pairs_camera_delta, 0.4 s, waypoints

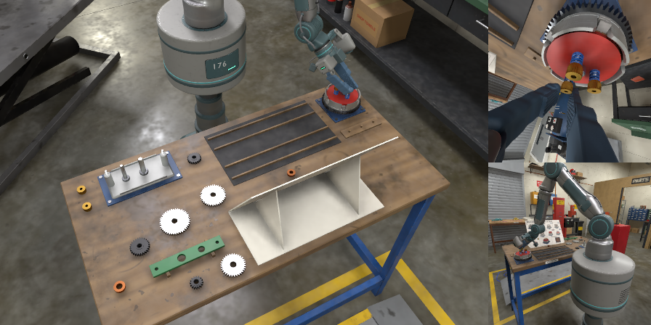R 366 -256 1488, 63 72 28, 53 -66 53, 18. Base. Camera 1084, -1 -64 -77

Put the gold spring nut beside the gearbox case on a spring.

position x=+0 y=+0 z=-1 rotation rx=+0.1 ry=-0.1 rz=-0.1 grip=+10 | base forward=+0 left=+0 turn_left=+0.0
